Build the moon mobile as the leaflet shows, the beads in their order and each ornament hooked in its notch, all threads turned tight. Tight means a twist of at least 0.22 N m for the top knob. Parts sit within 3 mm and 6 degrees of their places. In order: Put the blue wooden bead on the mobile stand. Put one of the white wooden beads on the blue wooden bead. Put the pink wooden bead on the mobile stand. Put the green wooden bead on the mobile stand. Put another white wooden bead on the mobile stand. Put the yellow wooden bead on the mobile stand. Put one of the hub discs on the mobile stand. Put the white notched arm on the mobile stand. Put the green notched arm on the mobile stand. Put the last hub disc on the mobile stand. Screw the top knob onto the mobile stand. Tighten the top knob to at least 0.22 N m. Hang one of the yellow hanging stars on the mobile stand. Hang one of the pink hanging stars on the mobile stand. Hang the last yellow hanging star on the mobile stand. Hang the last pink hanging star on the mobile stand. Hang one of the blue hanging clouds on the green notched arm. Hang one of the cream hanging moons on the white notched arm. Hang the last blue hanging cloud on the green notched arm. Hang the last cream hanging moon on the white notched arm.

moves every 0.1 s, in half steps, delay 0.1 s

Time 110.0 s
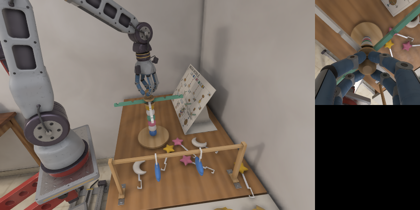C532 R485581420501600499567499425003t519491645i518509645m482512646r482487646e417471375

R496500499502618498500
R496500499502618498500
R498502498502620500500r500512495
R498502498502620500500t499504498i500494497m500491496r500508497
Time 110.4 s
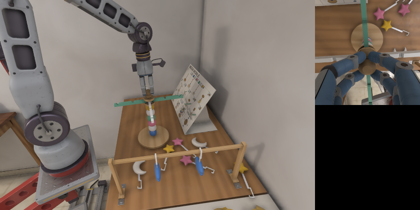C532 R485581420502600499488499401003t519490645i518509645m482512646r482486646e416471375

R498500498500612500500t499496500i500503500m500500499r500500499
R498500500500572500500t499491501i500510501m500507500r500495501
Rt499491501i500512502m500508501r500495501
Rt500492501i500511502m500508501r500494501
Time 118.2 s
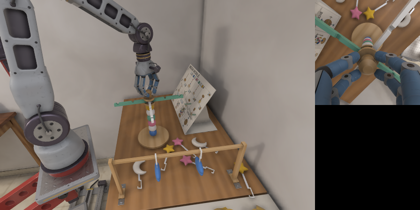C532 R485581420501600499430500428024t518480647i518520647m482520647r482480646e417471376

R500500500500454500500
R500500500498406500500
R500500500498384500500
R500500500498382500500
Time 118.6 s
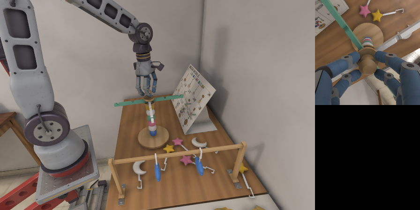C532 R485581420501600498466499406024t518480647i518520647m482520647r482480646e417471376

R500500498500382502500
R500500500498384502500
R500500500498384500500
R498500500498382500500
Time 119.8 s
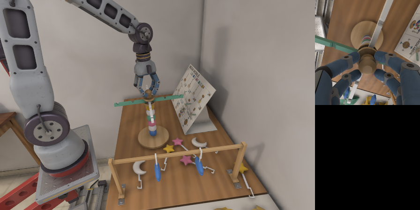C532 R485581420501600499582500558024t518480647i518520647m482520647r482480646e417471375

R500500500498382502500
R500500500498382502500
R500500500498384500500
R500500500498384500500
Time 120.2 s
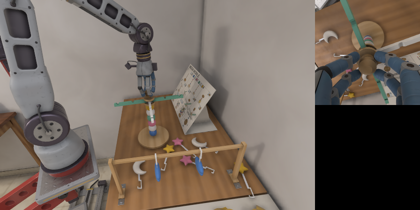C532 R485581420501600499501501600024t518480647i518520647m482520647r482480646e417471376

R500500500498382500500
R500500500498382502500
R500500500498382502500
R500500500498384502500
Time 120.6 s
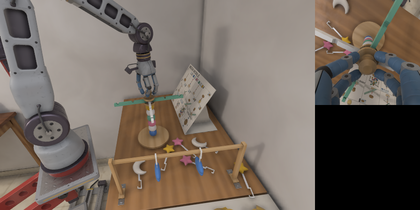C532 R485581420501600498434502575024t518480647i518520647m482520647r482480646e417471376

R500500500498384500500
R500500500500382500500t500503500i500498500m500498500r500501500
R500500500500382500500t500506500i500494500m500495500r500505500
R500500500498390502500t500506500m500495500
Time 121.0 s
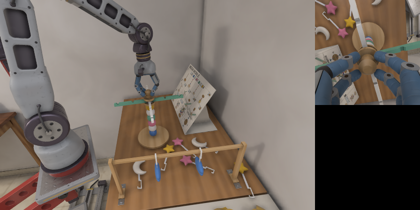C532 R485581420501600499400501500022t518481647i518519647m482519647r482481646e417471376

R500500500498430500500t500506500i500494500m500495500r500505500
R500500500500472500500i500494500m500495500r500505500
Rt500500499i500499500m500500499r500505500
Rt500504498i500495498m500496498r500504498
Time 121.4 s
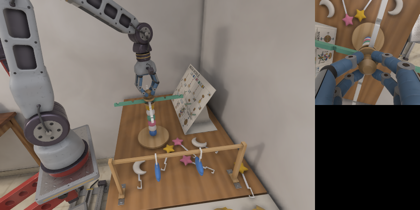C532 R485581420501600499409501459012t518486648i518514648m482515647r482485647e417471376

R500500500500508500500t500508496i500490495m500490496r500509496
R500502500500548500500t500509497i500488495m500488496r500510496
R500500500500590500500m500489496r500510496
R500500500502612498500
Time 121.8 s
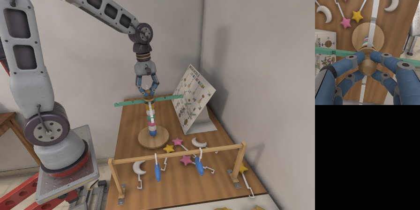C532 R485581420501600498402501480008t519489646i518512646m482513646r482487646e417471376

R500500500502616498500t500508497i500489495m500489496r500510496
R500500500502618500500i500487495m500487495r500512495
R500500500502618500500t499509496i500486494m500486494r500513494
R500500500502618500500
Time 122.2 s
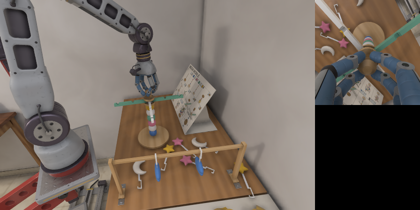C532 R485581420501600499420501559006t519490646i518512646m482513646r482487646e417471376

R500500500502618500500
R500500500500618500500
R500500500500618498500
R500500500502616498500
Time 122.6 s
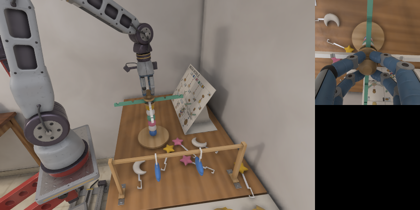C532 R485581420500600498491502600006t519490646i518511646m482513646r482487646e417471376

R500500500502616498500
R500500500502618500500
R500500500502618500500
R500500500502618498500
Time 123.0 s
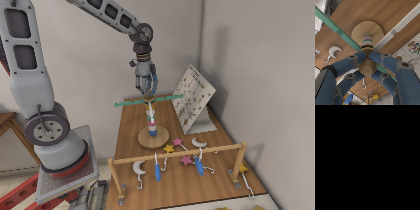C532 R485581421500600499576500565006t519490646i518511646m482513646r482487646e417471376

R500500500500618498500
R500500500502618498500
R500500500502618498500
R500500498502616498500
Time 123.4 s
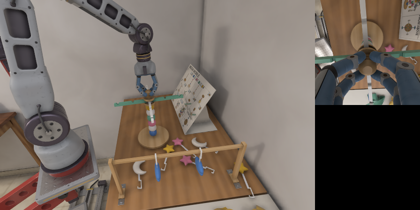C532 R485581421501600499600499497006t519490646i518511646m482513646r482488646e417471376

R500500500502616500500
R500500500502618500500
R500500500500618500500
R500500500500618498500
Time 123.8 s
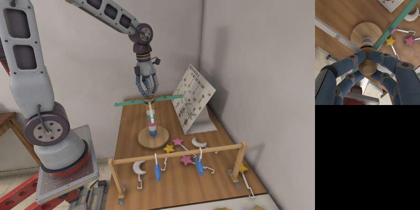C532 R485581421501600499564499424006t519490646i518511646m482513646r482488646e417471375

R500500500502618498500
R500500500502618498500
R500500500502618500500t499506497i500490496m500490496r500509496
R500500500502616500500t500502499i500497499m500496499r500503499
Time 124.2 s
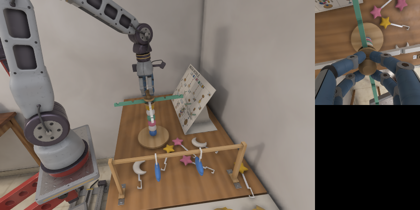C532 R485581420501600499486499401006t519490646i518512646m482513646r482488646e417471376

R500500500502610498500t500499500i500501500m500501500r500499500
R500500500500570498500
R500500500500528500500t500499500i500501500m500501500r500499500
Rm500501500
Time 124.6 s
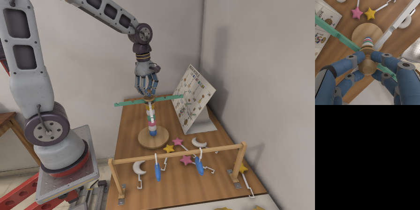C532 R485581420502600499431500428009t519488646i518513646m482515646r482486646e417471376

Rt500497500i500503500m500503500r500497500
Rt499493500i500506500m500506500r500494500
Rt499492500i500507500m500507500r500492500
Rt499495500m500504500r500495500
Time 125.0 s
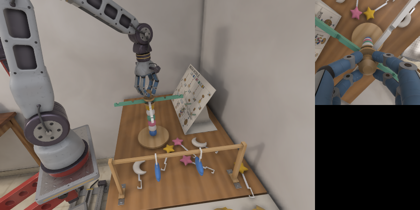C532 R485581420501600499430500429018t519483646i518517646m482518646r482482646e417471376

R500500500500478500500i500502500m500501500r500499500
R500500500498434500500m500499500
R500500500498400500500i500499500
R500500500498386502500
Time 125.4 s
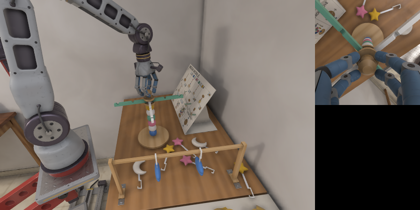C532 R485581420502600498464499407025t518480646i518520646m482520646r482480646e417471376

R500500500498382502500
R500500500498382500500
R500500500500382500500
R500500500500384502500
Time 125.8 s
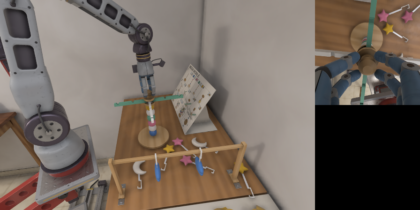C532 R485581420502600499546498411024t518480646i518520646m482520646r482480646e417471375

R500500500498384502500
R500500500498382500500
R500500500498382500500
R500500500498382502500
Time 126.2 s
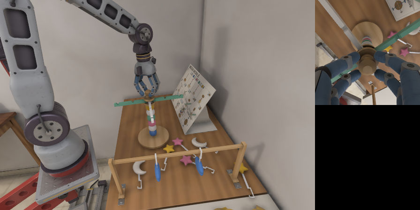C532 R485581420501600499597499475024t518480646i518520646m482520646r482480646e417471376

R500500500498382502500
R500500500498382502500
R500500500498384500500
R500500500498384500500
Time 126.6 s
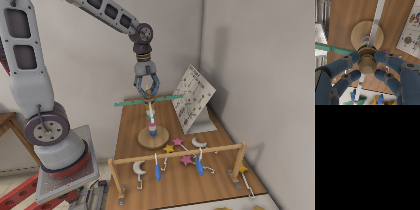C532 R485581420501600499583500556024t518480646i518520646m482520646r482480646e417471376

R500500500498382502500
R500500500498382502500
R500500500498384502500
R500500500498384502500
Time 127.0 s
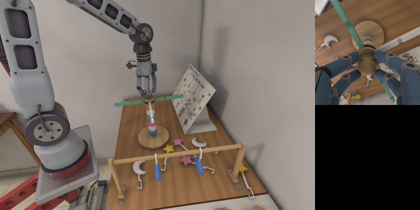C532 R485581420501600498524501597024t518480646i518520646m482520646r482480646e417471376

R500500500498382502500
R500500500500382500500
R500500500500382500500
R500500500498382500500
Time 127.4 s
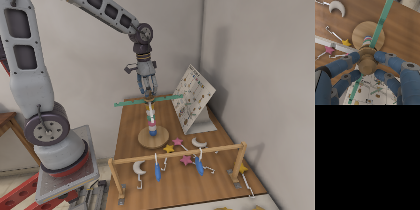C532 R485581420501600499443502582024t518480646i518520646m482520646r482480646e417471376

R500500500498382500500
R500500500498384502500
R500500500498384502500t500502500i500497500m500498500r500501500
R500500500498382500500t500504500i500495500m500496500r500503500
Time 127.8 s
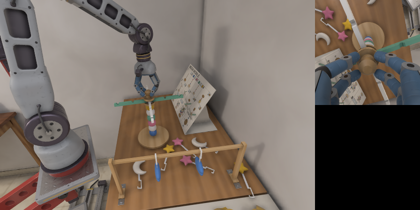C532 R485581420501600498401501513024t518480646i518520646m482520646r482480646e417471376

R498500500498404500500r500503500
R500500500500448500500t500504500i500495500m500496500r500503500
Rt500504500i500495500m500496500r500503500
Ri500501500m500496501r500503501
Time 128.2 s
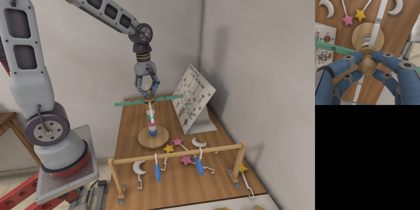C532 R485581420501600499409501459013t518485646i518514647m482516646r482483646e417471376

Rt500501501i500501500m500501501r500503501
R500500500500522500500t500499501m500501500r500504501
R500502500500566500500t500501499i500497499m500496498r500502499
R500502500500600500500t500506497i500491497m500489496r500506497
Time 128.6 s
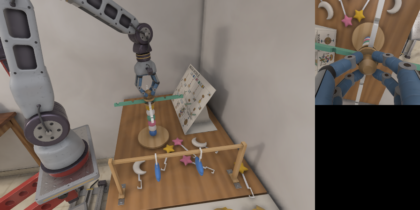C532 R485581420501600499405501469015t518485647i518515647m482516647r482486647e417471376

R500500500502614500500t500510496i500486495m500485495r500510495
R500500500502618498500t500511496i500485494m500485495r500512495
R500500500502618498500m500487495r500512495
R500500500502618500500
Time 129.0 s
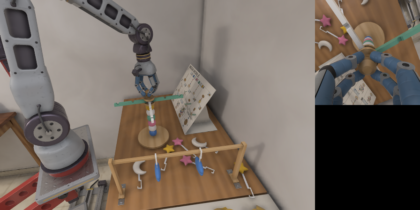C532 R485582421501600498413502549008t519488646i518512646m482512646r482487646e417471376

R500500500502618500500
R500500500500618500500
R500500500500616498500
R500500500502616498500
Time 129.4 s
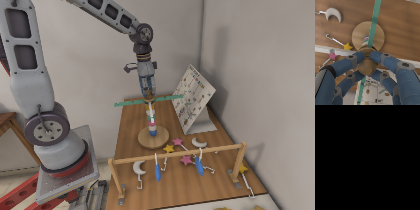C532 R485582421500600498478502598008t519488646i518512646m482512646r482487646e417471376

R500500498502618498500
R500500498502618500500
R500500500502618500500
R500500500502618498500
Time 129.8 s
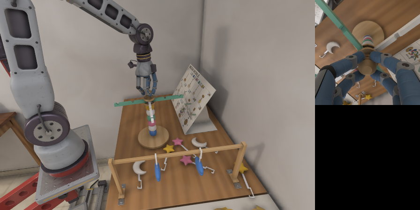C532 R485582420500600499558501581008t519488646i518512646m482512646r482488646e417471376

R500500500502618498500
R500500500502616498500
R500500500502616500500
R500500500502618500500
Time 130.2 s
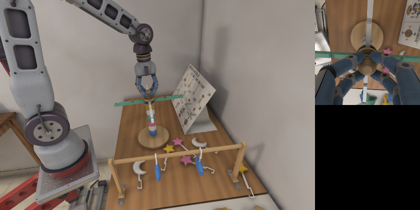C532 R485582420501600499599499511008t519488646i518512646m482512646r482488646e417471376

R500500500502618498500
R500500500500618498500
R500500500500618498500
R500500500502618500500
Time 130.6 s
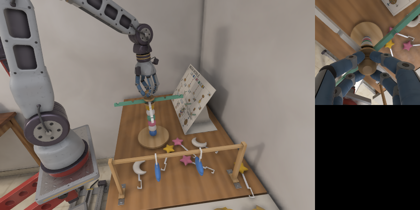C532 R485582420501600499566498425008t519488646i518512646m482512646r482488646e417471376

R500500500502616498500
R500500500502616498500
R500500500502618498500
R500500500502618500500t500505498i500493497m500493497r500506497
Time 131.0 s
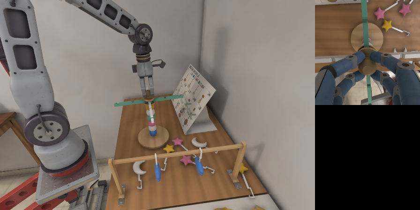C532 R485582420502600499499499400008t519488646i518512646m482512646r482488645e417471376

R500500500500618500500t500501500i500499500m500499500r500501500
R500500500500596500500t500499500i500501500m500501500r500499500
R500500500500552498500
Rt500499500i500501500m500501500r500499500
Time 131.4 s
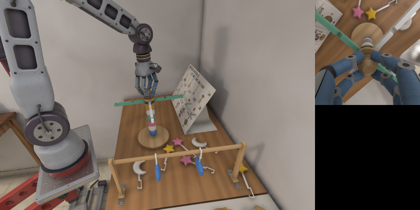C532 R485582420501600499432500426011t519487646i518513646m482513646r482486646e417471376

R500502500500502500500t500499500m500501500r500499500
Rt500496500i500505500m500505500r500495500
Rt499495500r500495500
R500500500i500505500m500505500r500495500
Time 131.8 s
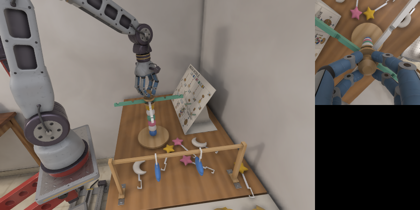C532 R485582420501600498430500428016t519484646i518516646m482516646r482484646e417471376

R500500500500498500500t500499500m500502500r500498500
R500500500500466500500t500499500i500501500m500501500
R500500500500422500500
R500498500498392500500r500500501
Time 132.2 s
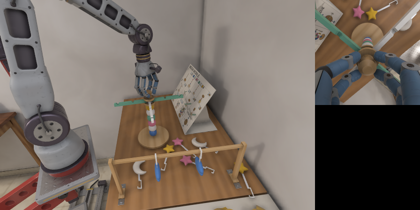C532 R485582420501600499443500418022t519481646i518519646m482519646r482481646e417471376

R500498500498384502500
R500500500498382502500
R500500500498382500500
R500500500498382500500i500501500
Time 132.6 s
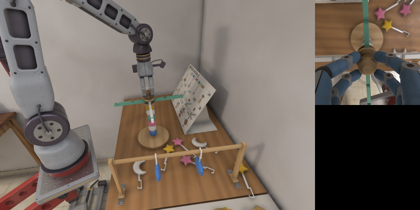C532 R485582420501600499522499403023t519481646i518519646m482519646r482480647e417471376

R500500500498384502500
R500500500498384502500
R500500500500382502500
R500500500500382502500
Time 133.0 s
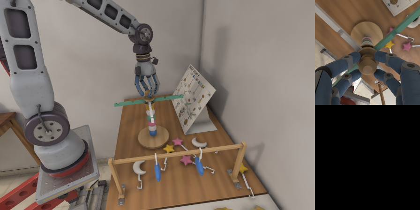C532 R485582420501600499588498452023t519481646i518520646m482519646r482481647e417471376

R502500500498384500500
R500500500498384500500
R500500500498382502500
R500500500498382502500
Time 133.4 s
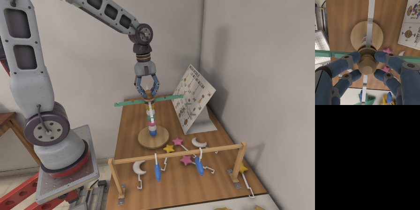C532 R485582420501600499590500543024t519481646i518520646m482519646r482481647e417471376

R500500500498382500500
R500500500498382500500
R500500500498384502500
R500500500498384502500
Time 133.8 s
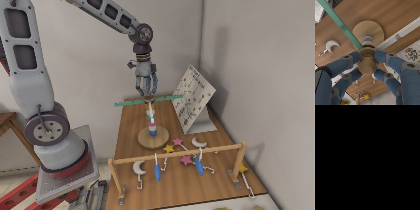C532 R485582420501600498528501596024t519481646i518520646m482519646r482481647e417471376

R500500500498382502500
R500500500498382500500
R500500500498382500500
R498498500498384502500
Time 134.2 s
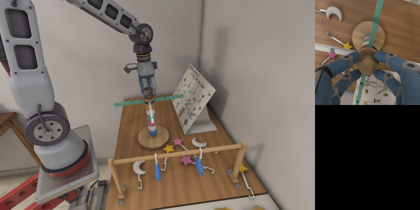C532 R485582420501600498456502590024t519481646i518520646m482519646r482481647e417471376

R500500500498384502500
R500500500500382502500
R500500500500382500500r500501500
R500500500498384500500t500503500i500496500m500496500r500505500
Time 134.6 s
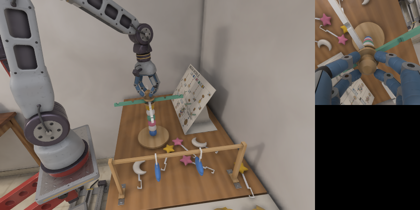C532 R485582420501600499404501526024t519481646i518520646m482519646r482481647e417471376

R500500500498384500500t500504500m500495500
R500500500498416500500t500504500i500495500r500506500
R500498500500462500500t500504500i500495500m500495500r500506500
Rt500504500i500495500m500498500r500501499
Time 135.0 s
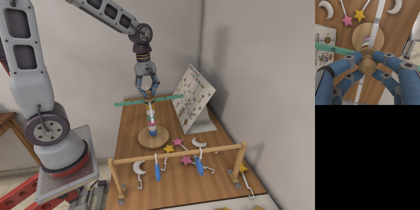C532 R485581421501600498409501459015t519485646i518516647m482515647r482485647e417471376

Rt500499500i500499500m500499500r500502499
Rt500503499i500494498m500493498r500508497
R500500500500532500500t500506497i500490495m500489495r500513495
R500500500500578500500t500507497
R500500500502608500500t500507497i500490496m500490496r500511496
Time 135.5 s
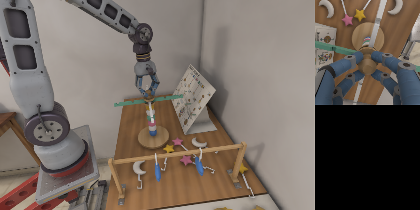C532 R485581421501600499406501466011t519486646i518514646m482513646r482488646e417471376

R500500500502618498500r500512496
R500500498502618498500t499507498i500488496m500489496r500513495
R500500498500618500500t499508497i500487495m500487495r500515494
R500500500502618500500i500486494
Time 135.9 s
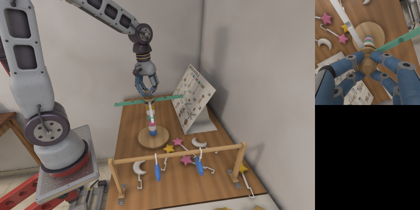C532 R485582421502600499416502554009t519488646i518513646m482511646r482489646e417471376

R500500500502618500500
R500500500502616500500
R500500498502616500500i500487495
R500500500502618498500
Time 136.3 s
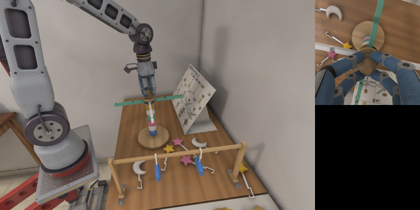C532 R485582421501600499484501599008t519488646i518512646m482511646r482489646e417471376

R498500500502618498500
R498500500502618500500
R500500500502618500500
R500500500502618500500
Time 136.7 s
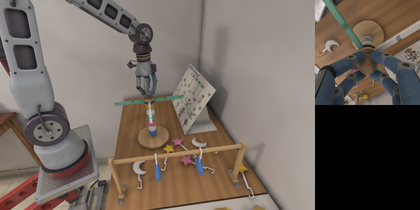C532 R485582420501600499555500584008t519488645i518512646m482511646r482489646e417471376

R500500500502616498500
R500500500502616498500
R500500500502618500500t499505498i500490496m500490496r500511495
R500500500502618500500i500491497m500492497r500510496
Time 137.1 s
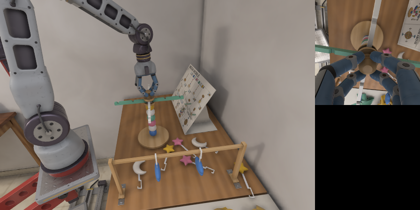C532 R485582420501600499600499505008t519488645i518512646m482511646r482489646e417471376

R500500502502618498500
R500500502500618498500t500505498
R500502500502618500500i500491496m500490496r500511495
R500502500502618498500t500506498i500489495m500489495r500512495
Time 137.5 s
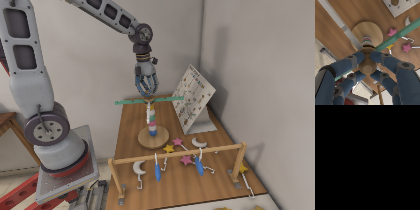C532 R485582420501600499577498436009t519488646i518512646m482512646r482489646e417471376

R500500500502618498500t499507497i500488495m500487494r500513494
R500500500500596500500t499508497i500488495m500486494r500514494
R502500500500566500500
R500500500500494500500
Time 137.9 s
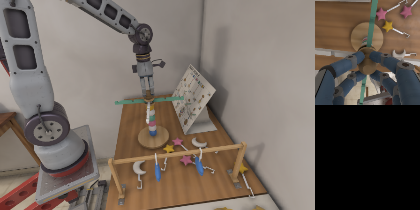C532 R485582420501600499510499400008t519488646i518511646m482511646r482490646e417471376

hold
hold
hold
hold
